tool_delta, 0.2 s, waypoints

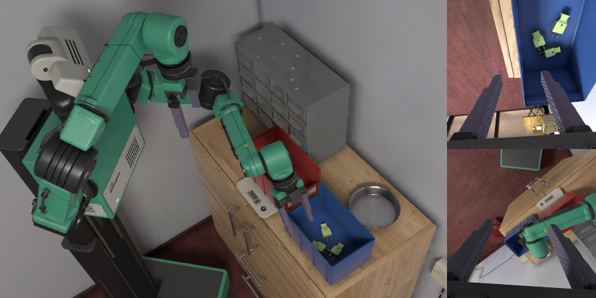R -184 776 746, 0 100 0, 24 0 97, 80. L 41 1194 710, 21 93 -31, 86 -3 52, 56. Camera 1356, -11 76 64, 99 14 0

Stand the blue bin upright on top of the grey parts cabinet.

R500500500500500500500 L500499521500500500494
